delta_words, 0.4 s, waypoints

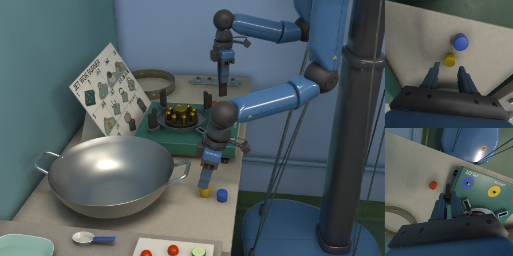R 102 706 1630, 0 100 1, 34 1 -94, 15. L 21 807 1129, -24 97 4, -16 0 -99, 45. Base. Camera 866, -1 49 87, 100 2 0

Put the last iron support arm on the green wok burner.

R left 4 up 8 near 85 ccw 35 close 15 L right 0 B500500500
